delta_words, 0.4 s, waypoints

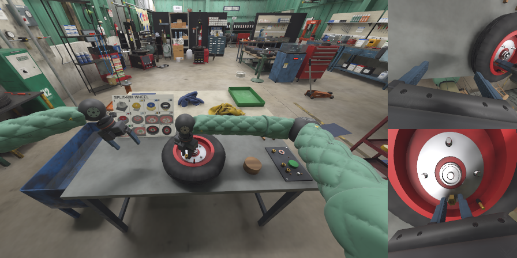R -36 543 444, 0 100 0, 84 0 -54, 27. L -323 459 441, 34 94 1, 94 -34 -1, 110. Base. Camera 1427, 0 63 77, 100 0 0

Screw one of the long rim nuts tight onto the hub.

R up 1 ccw 53 L right 0 tipaway 0 B500500500
